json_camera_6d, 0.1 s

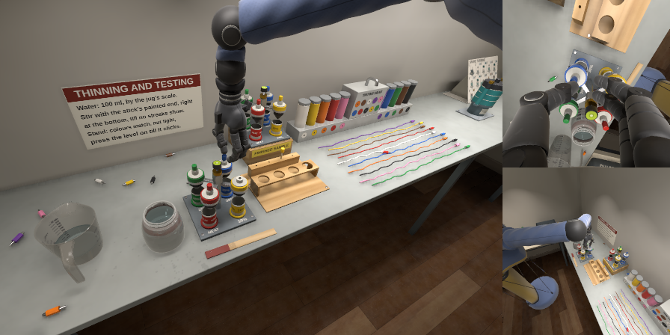R -71 -50 804, -7 76 65, 68 51 -52, 25, tips 0 -25 178, 15 23 178, -15 22 178. Base. Camera 695, 7 -77 -63
{"arm": {"position": [-0.071, -0.050, 0.804], "rotation": [0.726, -0.404, 0.556, 0.684, 0.508, -0.523], "gripper": 0.025, "thumb": [0.000, -0.025, 0.178], "index": [0.015, 0.023, 0.178], "middle": [-0.015, 0.022, 0.178]}, "base": [0.000, 0.000, 0.000]}

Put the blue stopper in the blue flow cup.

{"arm": {"position": [-0.072, -0.044, 0.810], "rotation": [0.726, -0.404, 0.557, 0.685, 0.500, -0.530], "gripper": 0.024, "thumb": [0.000, -0.023, 0.177], "index": [0.015, 0.023, 0.179], "middle": [-0.015, 0.022, 0.178]}, "base": [0.000, 0.000, 0.000]}
